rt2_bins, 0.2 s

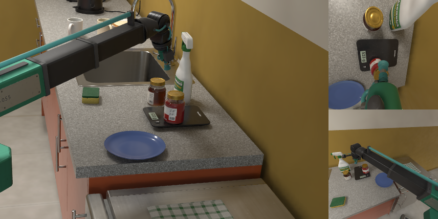R 211 896 188, 7 36 -93, 48 81 35, 40. Camera 1084 -751 831, -43 81 -40, 87 49 7

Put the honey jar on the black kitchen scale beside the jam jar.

0 100 148 124 143 125 135 0
